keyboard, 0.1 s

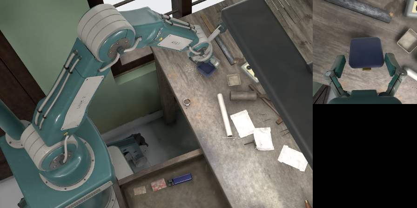R 74 1255 717, 24 94 25, 72 0 -69, 65. Camera 1312, -7 91 41, 100 7 0

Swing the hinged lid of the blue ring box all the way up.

-
